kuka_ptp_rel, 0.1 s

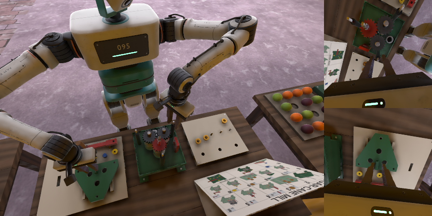R joints 83 56 -98 106 -97 78 -124, 438 -273 81, 0 0 -100, -10 -100 0, 28. L joints 110 34 -107 112 103 -79 10, 405 124 197, 0 0 -100, -90 -44 0, 32. Torso joints 387. Base. Camera 688 -46 760, -54 22 -81, 35 94 2

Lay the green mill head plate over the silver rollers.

R: PTP_REL {A1 -0.14, A2 -0.23, A3 -0.06, A4 -0.10, A5 -0.15, A6 -0.10, A7 0.17}
L: PTP_REL {A1 1.23, A2 1.60, A3 0.83, A4 -0.74, A5 1.30, A6 -1.86, A7 -0.32}
